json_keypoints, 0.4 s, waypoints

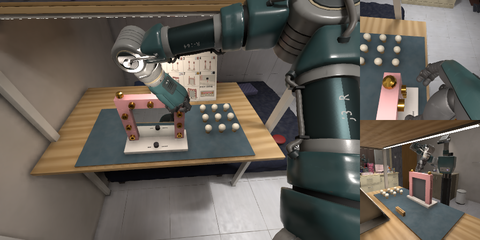R 518 -117 282, 48 1 -88, -53 -79 -29, 63, tips 15 8 124, 24 86 125, 6 87 125, -10 40 66, -21 39 59. Base. Head -17 45. Camera 131 -26 591, 68 -21 -71, -29 -96 0
{"arm": {"points": [460.5, -117.3, 387.3, 539.8, -83.5, 294.0, 495.5, -149.7, 269.6], "thumb": [15.0, 8.4, 124.4], "index": [23.5, 86.2, 125.2], "middle": [6.0, 87.3, 125.0], "ring": [-10.0, 39.9, 65.8], "little": [-21.0, 39.4, 59.4]}, "base": [0.0, 0.0, 0.000], "head": [-0.299, 0.780]}

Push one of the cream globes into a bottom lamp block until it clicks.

{"arm": {"points": [486.5, -210.4, 401.6, 571.9, -195.4, 310.1, 505.3, -218.4, 277.2], "thumb": [15.0, 12.2, 124.4], "index": [23.5, 82.1, 125.3], "middle": [6.0, 83.9, 125.2], "ring": [-10.5, 39.9, 66.2], "little": [-21.6, 39.4, 59.8]}, "base": [-0.3, -0.2, 0.000]}
